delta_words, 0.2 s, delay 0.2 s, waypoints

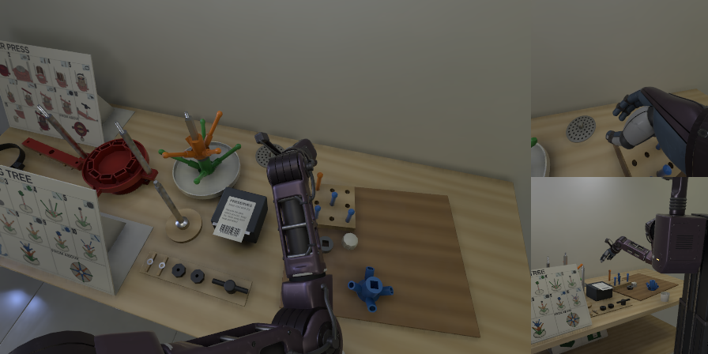R 29 559 446, -35 81 47, 80 1 59, 26, tips 13 20 104, 20 58 105, 5 59 105, -8 34 56, -18 33 50. Base. Camera 747, -4 83 56, 100 5 0

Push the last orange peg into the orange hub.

R right 74 down 42 near 3 tipnear 10 cw 5 tipright 7 open 1t500500500i500500500m500500500r500500498l500500499 B500500500
